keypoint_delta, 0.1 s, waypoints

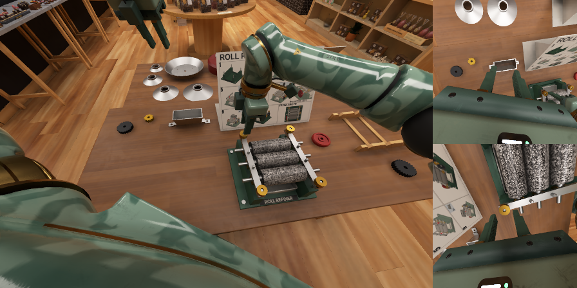R 92 336 308, 0 100 -1, 7 -1 -100, 35. L -166 171 478, 13 94 32, 97 -6 -23, 35. Base. Camera 1319, 0 82 58, 100 0 0

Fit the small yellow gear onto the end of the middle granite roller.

R500500500500500500500500500 L500499499501500500501500500 B500502519
